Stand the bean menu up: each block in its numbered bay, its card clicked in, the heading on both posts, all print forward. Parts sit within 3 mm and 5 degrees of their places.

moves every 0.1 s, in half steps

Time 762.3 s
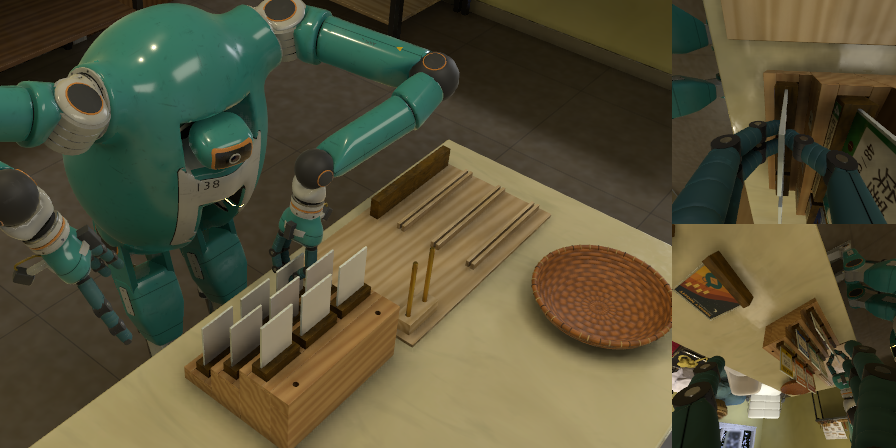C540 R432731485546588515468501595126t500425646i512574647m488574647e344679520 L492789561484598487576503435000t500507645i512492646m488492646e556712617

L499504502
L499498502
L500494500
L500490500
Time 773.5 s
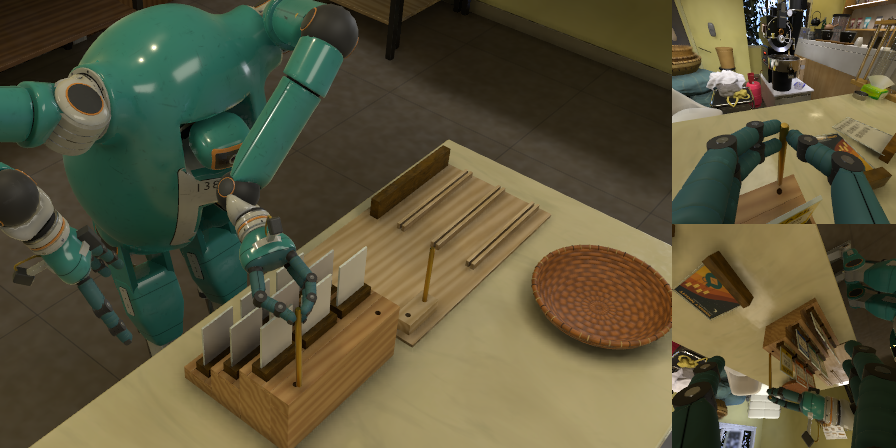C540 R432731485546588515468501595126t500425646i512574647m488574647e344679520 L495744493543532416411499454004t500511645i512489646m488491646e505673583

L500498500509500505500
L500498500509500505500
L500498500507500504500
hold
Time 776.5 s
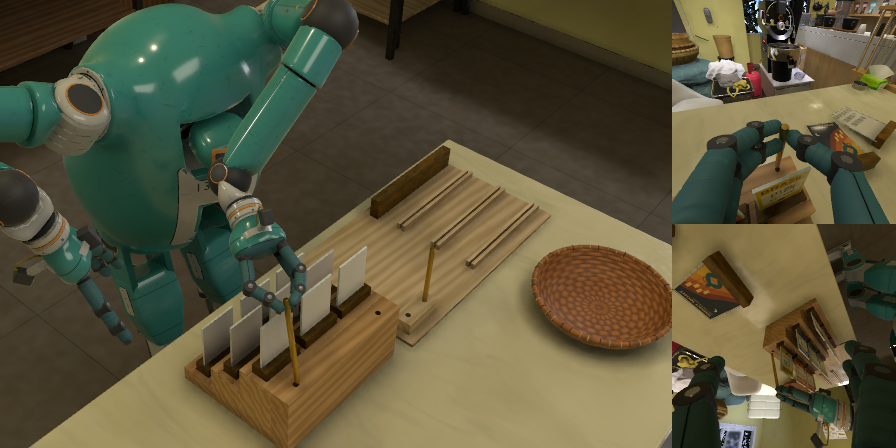C540 R432731485546588515468501595126t500425646i512574647m488574647e344679520 L491744498542539418411499454002t500510645i512490646m488492646e505670585

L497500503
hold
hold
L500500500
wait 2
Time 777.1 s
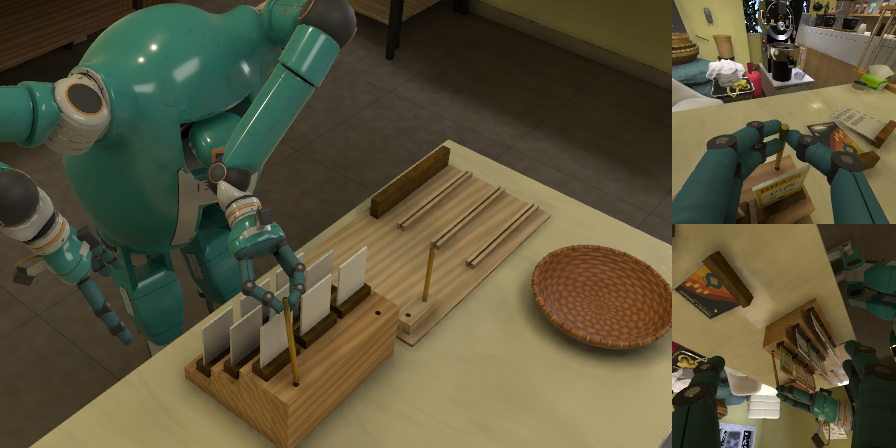C540 R432731485546588515468501595126t500425646i512574647m488574647e344679520 L490744499542539418411499454002t500510645i512490646m488492646e504670585

L497502503
L496504505
L497506503
L499506502
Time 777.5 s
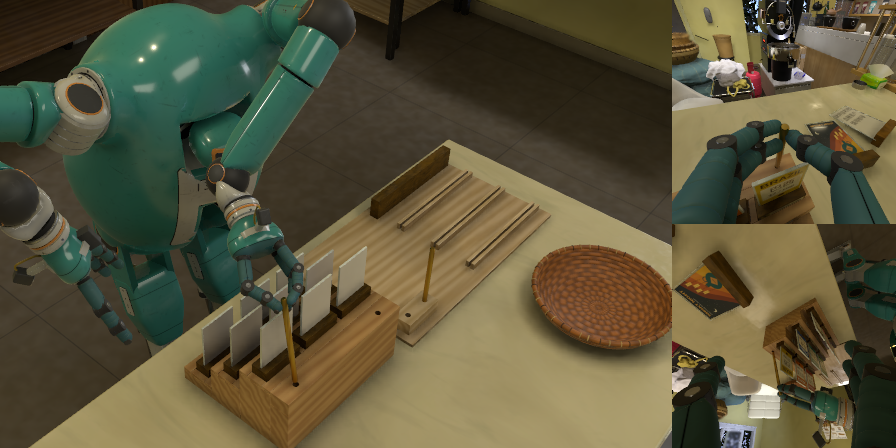C540 R432731485546588515468501595126t500425646i512574647m488574647e344679520 L490745499542539418411499454002t500510645i512490646m488492646e504670584

L500508500
L500508500
L500508500
L500506500
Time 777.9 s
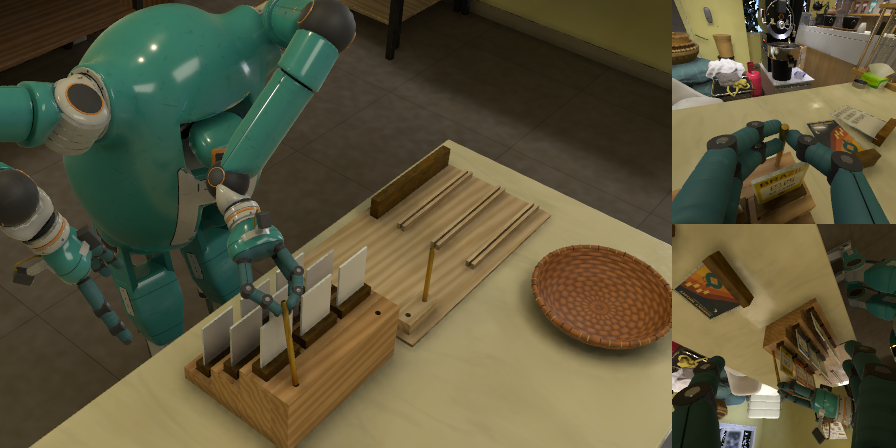C540 R432731485546588515468501595126t500425646i512574647m488574647e344679520 L490747499542539418411499454002t500510645i512490646m488492646e504671584

hold
L500502500
hold
hold
hold
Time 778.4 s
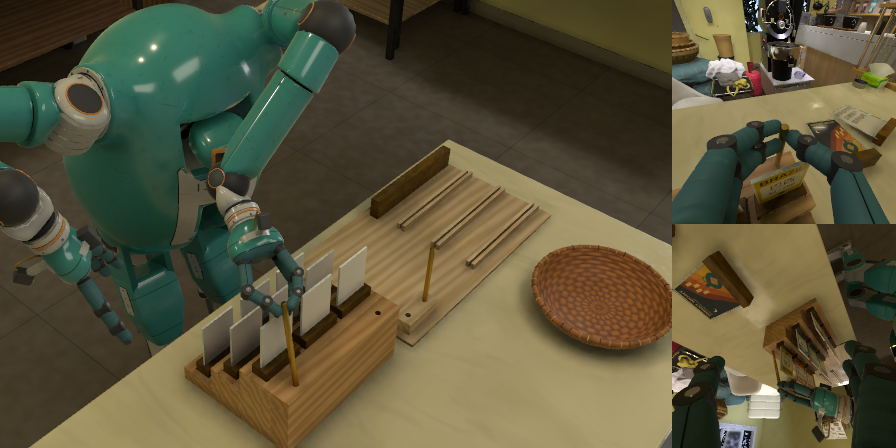C540 R432731485546588515468501595126t500425646i512574647m488574647e344679520 L490747499542539418411499454002t500510645i512490646m488492646e504672583

L501498498502500501500
L503498497503500503500
L505496494506500505500
L508498491508500507500
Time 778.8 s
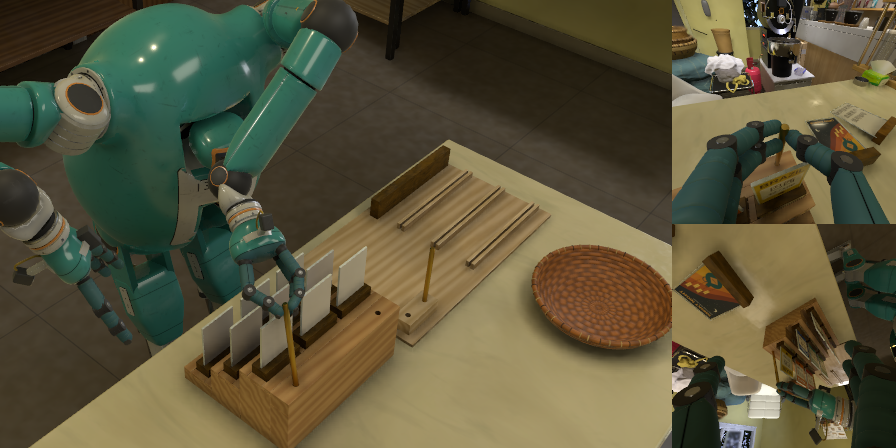C540 R432731485546588515468501595126t500425646i512574647m488574647e344679520 L491747498541543419411498454002t500510645i512490646m488492646e505671584

L510498488509500508500
L512500486509500508500
L512500486509500508500
L510502488509502508500
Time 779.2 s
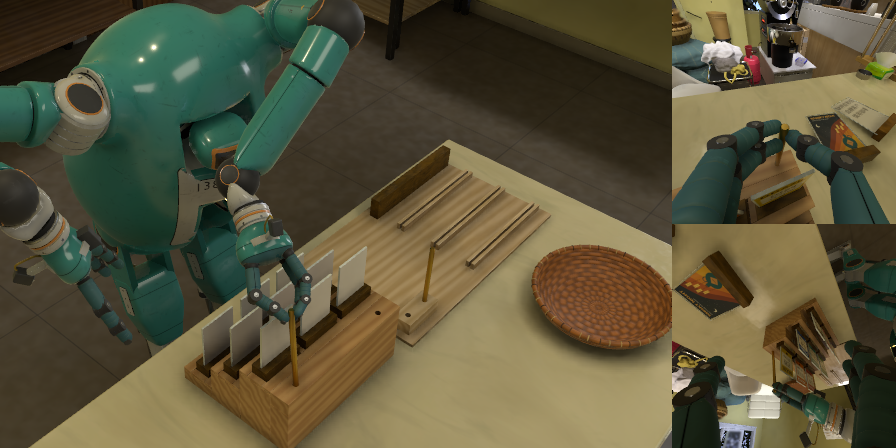C540 R432731485546588515468501595126t500425646i512574647m488574647e344679520 L493747496538550422411496454002t500510645i512490646m488492646e508671585

L510500488509502508500
L509502489508500507500
L507504492506500505500
L505506494506500505500
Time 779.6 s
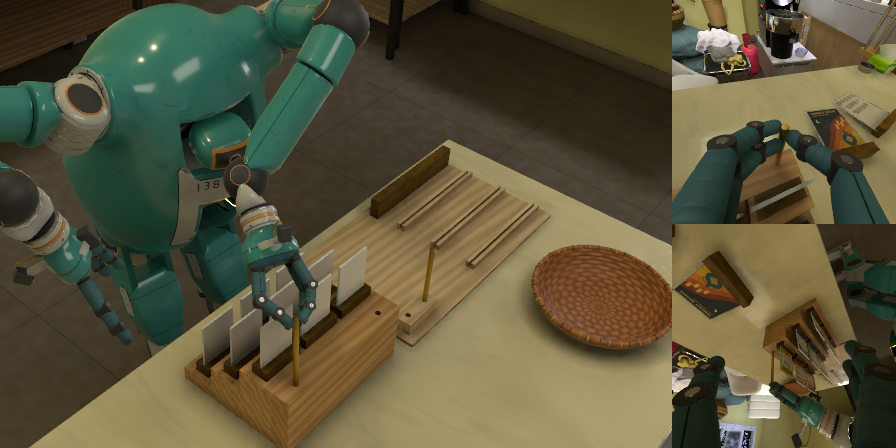C540 R432731485546588515468501595126t500425646i512574647m488574647e344679520 L495748494535556425411495454002t500510645i512490646m488492646e510671586

L504506495
L503508497503500503500e497502497
L501506498e496498499
L500504500
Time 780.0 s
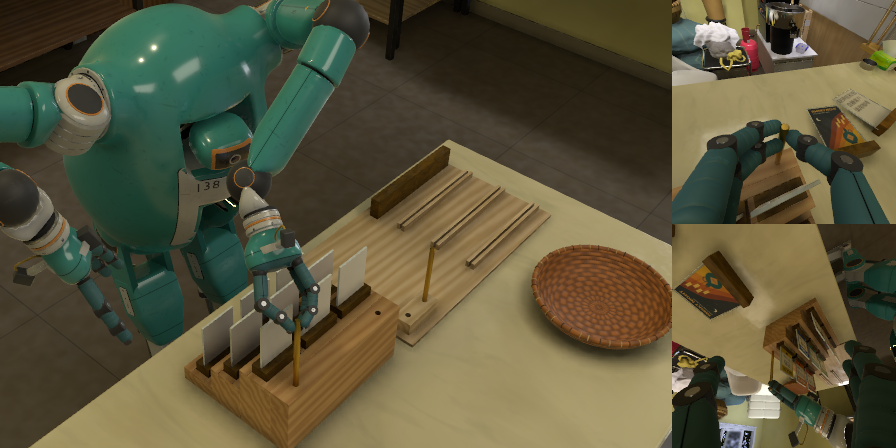C540 R432731485546588515468501595126t500425646i512574647m488574647e344679520 L495749493534558426411494454002t500510645i512490646m488492646e510671586

hold
hold
hold
L500506500
L500508500
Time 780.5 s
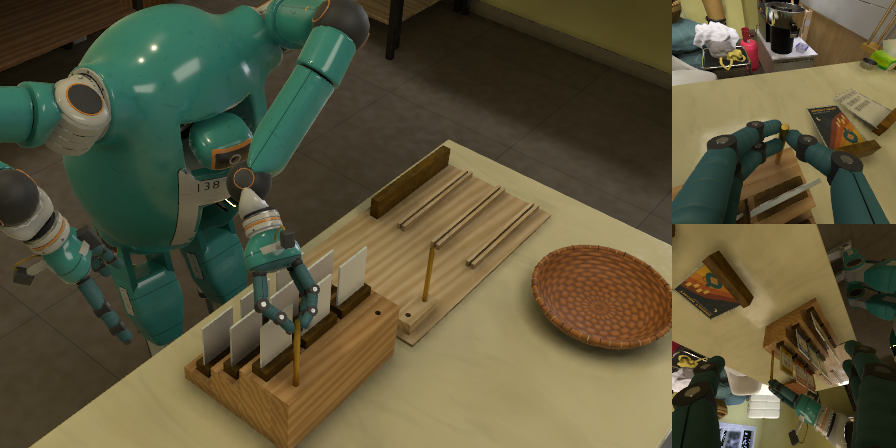C540 R432731485546588515468501595126t500425646i512574647m488574647e344679520 L495750493534558426411494454002t500510645i512490646m488492646e510672585

L502510501
L500510500t500494498i500507497m500503498
L500508500t500498499i500502499m500501499
L500504500t500501500i500499500m500499500
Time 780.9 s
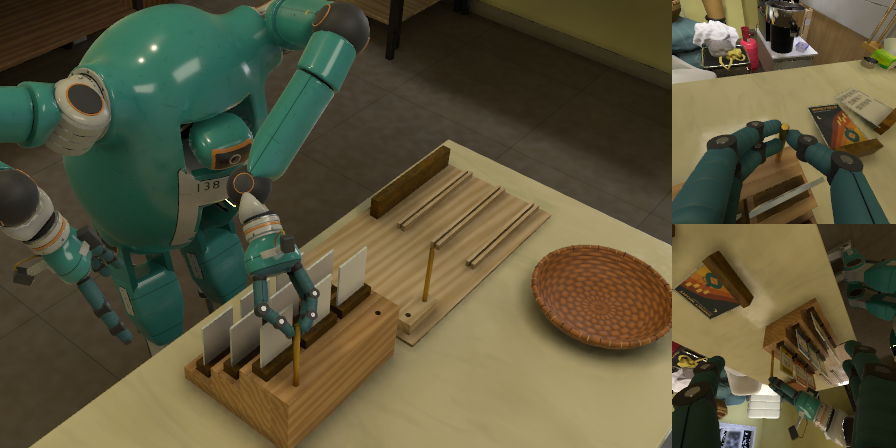C540 R432731485546588515468501595126t500425646i512574647m488574647e344679520 L495752493534558426411494454003t500510645i512489646m488492646e510673585

Lt500502500i500498500m500498500
Lt500503500i500497500m500496501
Lt500504500i500496500m500495501
Lt500506500i500494500m500492500
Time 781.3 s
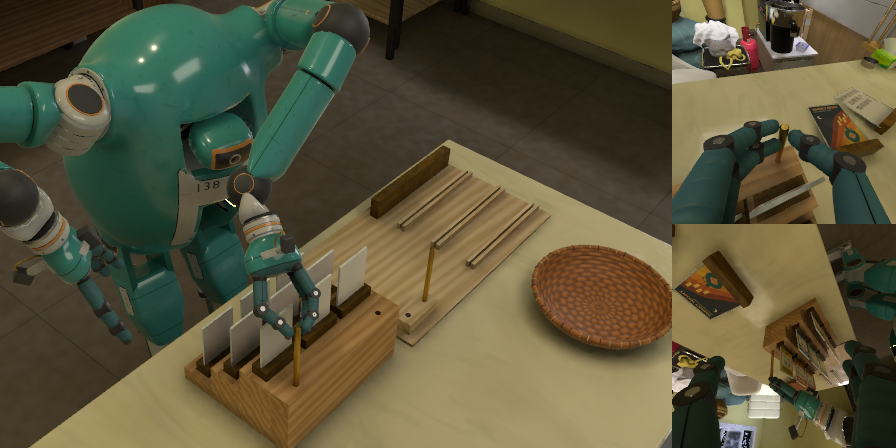C540 R432731485546588515468501595126t500425646i512574647m488574647e344679520 L495752493534558426411494454009t500513645i512486646m488489646e510673585

Lt500506500i500496500m500493500
hold
hold
L500496500i500499501
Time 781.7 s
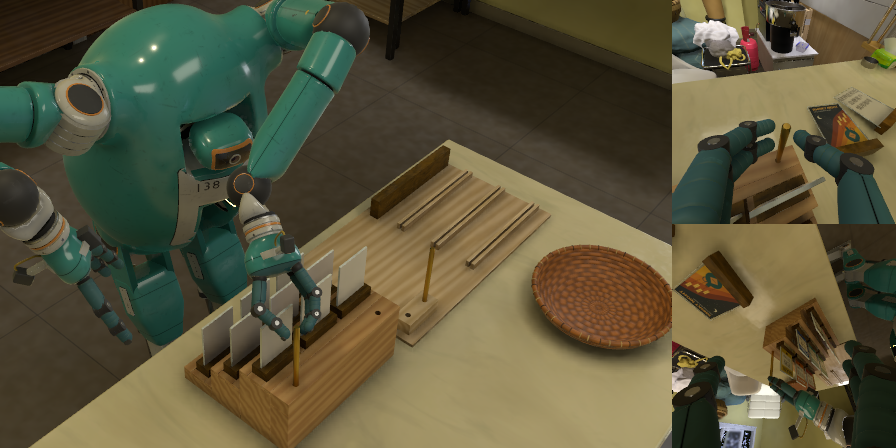C540 R432731485546588515468501595126t500425646i512574647m488574647e344679520 L495752493534558426411494454020t500519645i512482646m488482646e510673585

L500492500
L500482500
L500472500
L500464500
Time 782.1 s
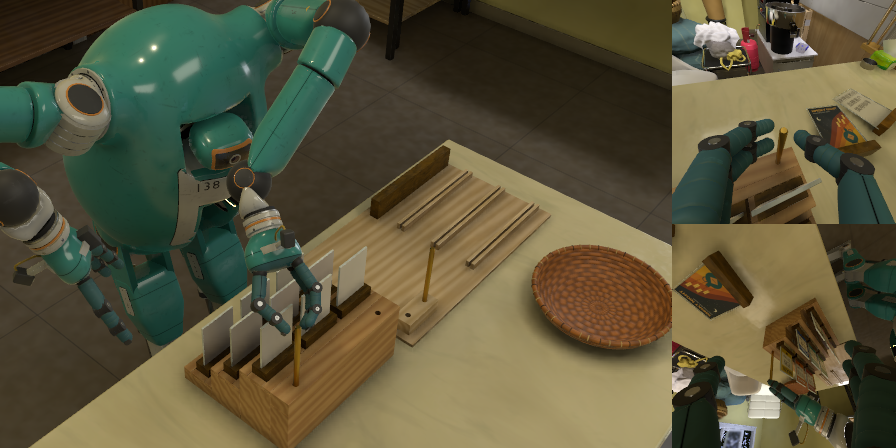C540 R432731485546588515468501595126t500425646i512574647m488574647e344679520 L495748493534558426411494454020t500519645i512481647m488482646e510671586

L502462501t500499501i500501500
L514472517498496499500t500498500i500503499m500501500
L527486539497490497500t500499501i500501500e510472522
L545500565495484493500e515474523
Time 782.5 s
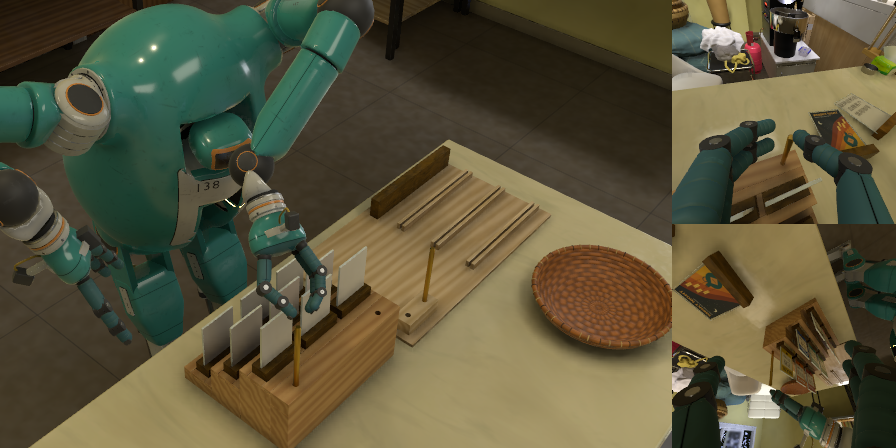C540 R432731485546588515468501595126t500425646i512574647m488574647e344679520 L498743497537557427413494451018t500518645i512483647m488482646e512666590

L556506582493482489500e519478524
L561512592493480489500e528482526
L561506592491478489500e525486524
L564512591492478488500e521492518
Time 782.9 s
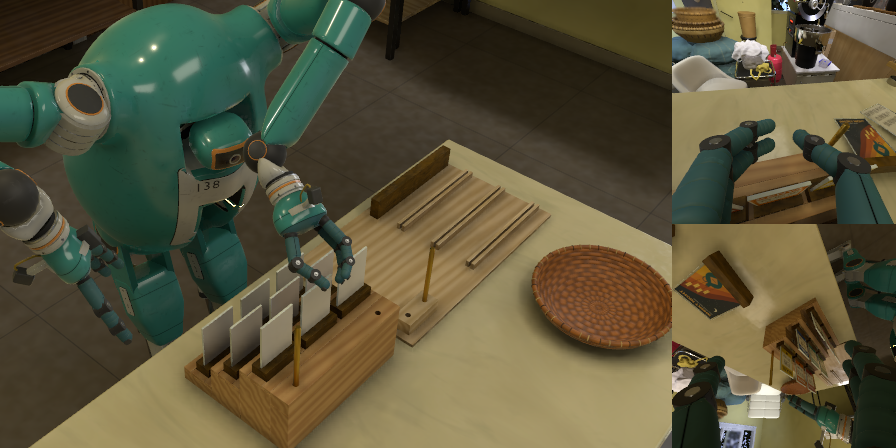C540 R432731485546588515468501595126t500425646i512574647m488574647e344679520 L511744516551550430420497440018t500518646i512482647m488483646e517662595

L564510591492478488500e518494516
L562512590493478489500e516500511
L562514590493478489500
L561518589492476488500
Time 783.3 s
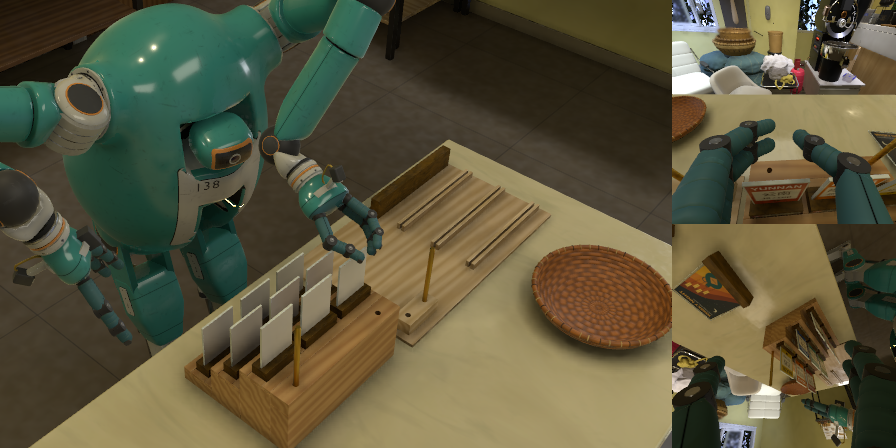C540 R432731485546588515468501595126t500425646i512574647m488574647e344679520 L525746536565541436430500428018t500518646i512482647m488483646e522662598

L561526589492476488500e521526494
L562534585492476488500e523536488
L562540582492478488500e524550484
L560554578493478489500e524566478
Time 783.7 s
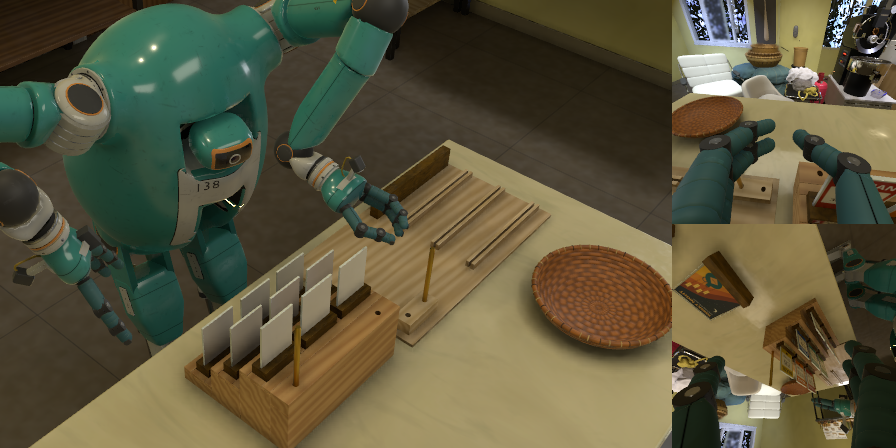C540 R432731485546588515468501595126t500425646i512574647m488574647e344680520 L538753555578531446443500418018t500518646i512482647m488483646e527669596

L556562569493478489500
L550568559493482489500
L541572548495486490500
L526560531497490495500
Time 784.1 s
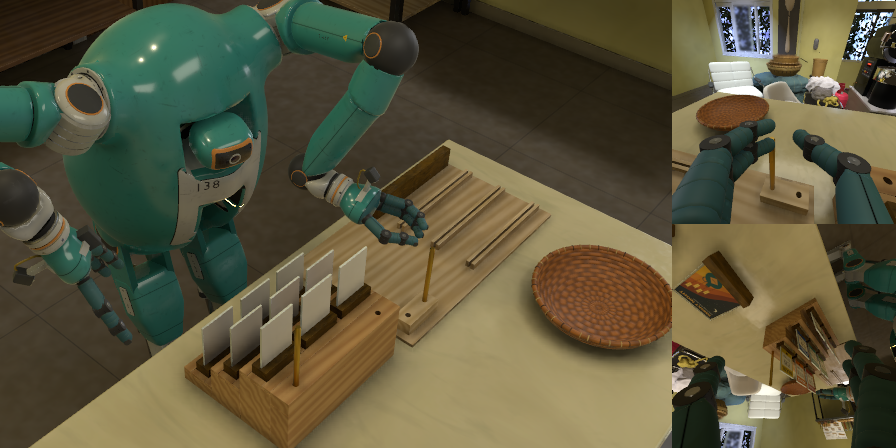C540 R432731485546588515468501595126t500425646i512574647m488574647e344679520 L549767568587523456455500411018t500518646i512482647m488483646e532687592

L513544516
L505524504500498500500
hold
L500502500
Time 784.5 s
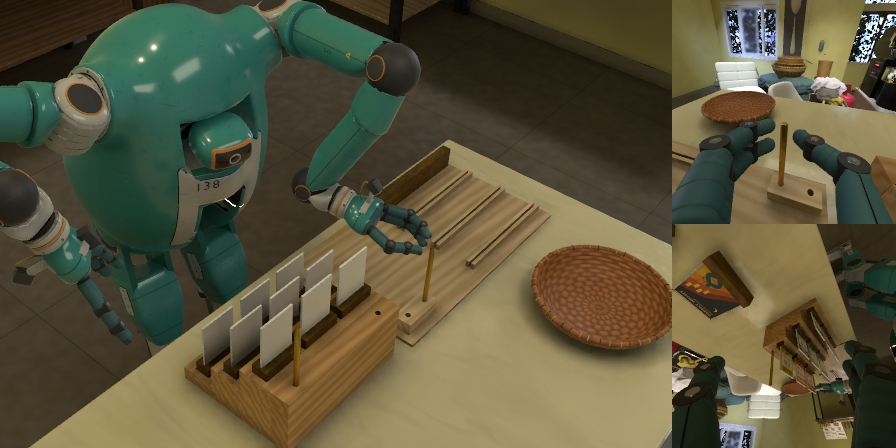C540 R432731485546588515468501595126t500425646i512574647m488574647e344679520 L551773570588522458457500410018t500518646i512482647m488483646e534694591

hold
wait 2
L511506493
L523514488
L525518490
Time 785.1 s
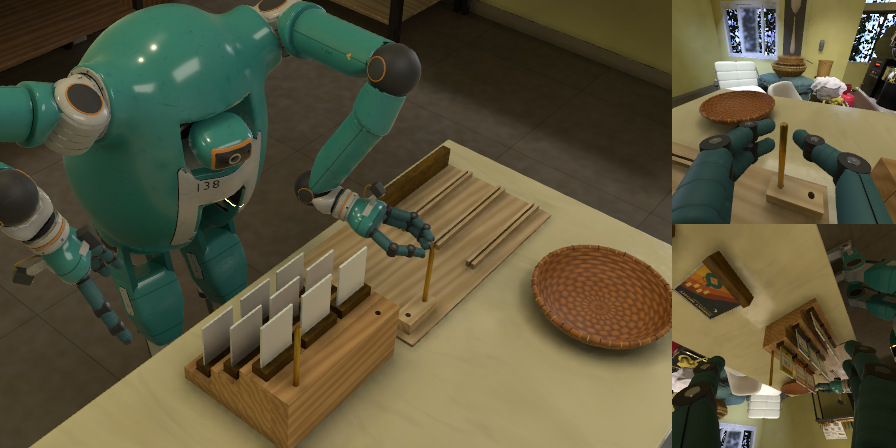C540 R432731485546588515468501595126t500425646i512574647m488574647e344679520 L554775568588522458457500410018t500518646i512482647m488483646e534695592

L521514491t500494500i500505500m500503501
L511510493i500506500m500504501
L505504497t500494499m500504500
Lt500494500i500506500m500506500
